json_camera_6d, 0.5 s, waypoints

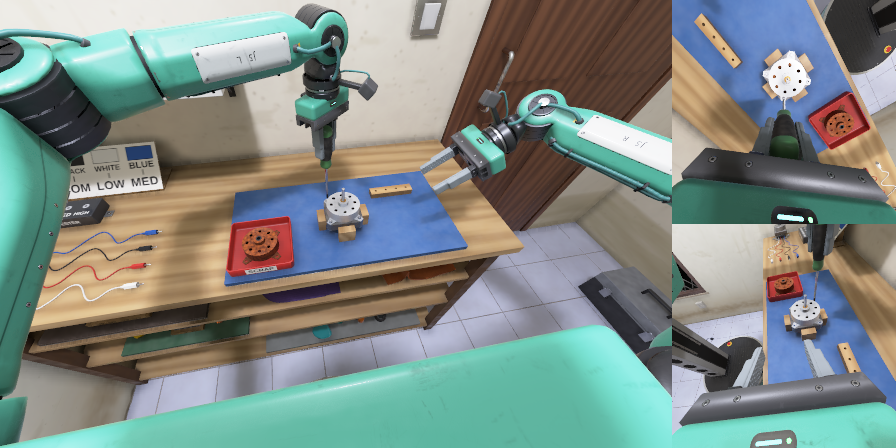R 210 -100 535, -80 48 35, -18 -75 63, 58. L -24 -169 554, 0 65 76, -60 61 -51, 29. Base. Head -10 50. Camera 548, 0 -64 -77
{"right": {"position": [0.210, -0.100, 0.535], "rotation": [-0.570, -0.445, -0.691, -0.178, -0.753, 0.633], "gripper": 0.058}, "left": {"position": [-0.024, -0.169, 0.554], "rotation": [0.800, 0.456, -0.390, -0.600, 0.613, -0.514], "gripper": 0.029}, "base": [0.000, 0.000, 0.000], "head": [-0.175, 0.871]}

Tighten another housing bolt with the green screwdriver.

{"right": {"position": [0.209, -0.100, 0.536], "rotation": [-0.564, -0.448, -0.694, -0.178, -0.755, 0.632], "gripper": 0.058}, "left": {"position": [-0.024, -0.169, 0.555], "rotation": [0.842, -0.417, 0.342, 0.539, 0.642, -0.546], "gripper": 0.000}, "base": [0.000, 0.000, 0.000], "head": [-0.174, 0.871]}
